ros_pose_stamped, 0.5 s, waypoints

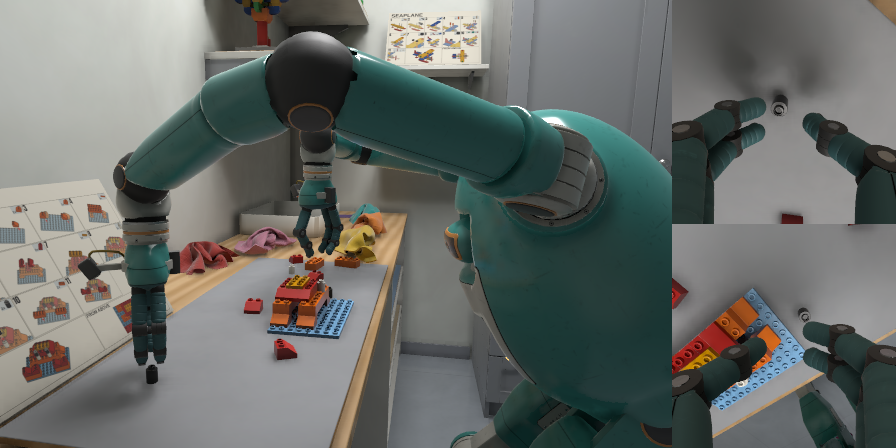R 439 -99 122, 0 -2 -100, -59 -81 2, 28, tips 0 -22 144, 12 23 146, -12 23 146. L 601 292 58, -2 6 -100, 48 -88 -6, 29, tips 0 24 146, 12 -22 146, -12 -23 147. Base. Camera 259 883 338, 14 -98 -16, -99 -14 1
right_pose: {position: {x: 0.4388, y: -0.0993, z: 0.1222}, orientation: {x: 0.951, y: -0.310, z: 0.002, w: 0.012}}
right_gripper: {position: 0.0279}
right_thumb: {thumb_x: 0.0000, thumb_y: -0.0223, thumb_z: 0.1445}
right_index: {index_x: 0.0115, index_y: 0.0225, index_z: 0.1460}
right_middle: {middle_x: -0.0115, middle_y: 0.0228, middle_z: 0.1457}
left_pose: {position: {x: 0.6007, y: 0.2924, z: 0.0584}, orientation: {x: -0.968, y: -0.248, z: 0.005, w: 0.031}}
left_gripper: {position: 0.0287}
left_thumb: {thumb_x: 0.0000, thumb_y: 0.0236, thumb_z: 0.1456}
left_index: {index_x: 0.0115, index_y: -0.0219, index_z: 0.1464}
left_middle: {middle_x: -0.0115, middle_y: -0.0227, middle_z: 0.1469}
base: {forward: 0.0000, left: 0.0000, turn_left: 0.000}

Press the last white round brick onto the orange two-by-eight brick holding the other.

right_pose: {position: {x: 0.5191, y: -0.2443, z: 0.0885}, orientation: {x: 0.807, y: -0.589, z: -0.006, w: 0.048}}
right_gripper: {position: 0.0315}
right_thumb: {thumb_x: 0.0000, thumb_y: -0.0249, thumb_z: 0.1451}
right_index: {index_x: 0.0115, index_y: 0.0232, index_z: 0.1464}
right_middle: {middle_x: -0.0115, middle_y: 0.0232, middle_z: 0.1462}
left_pose: {position: {x: 0.6006, y: 0.2919, z: 0.0584}, orientation: {x: -0.968, y: -0.247, z: 0.005, w: 0.032}}
left_gripper: {position: 0.0294}
left_thumb: {thumb_x: 0.0000, thumb_y: 0.0240, thumb_z: 0.1461}
left_index: {index_x: 0.0115, index_y: -0.0218, index_z: 0.1464}
left_middle: {middle_x: -0.0115, middle_y: -0.0230, middle_z: 0.1469}
base: {forward: 0.0000, left: -0.0001, turn_left: 0.000}
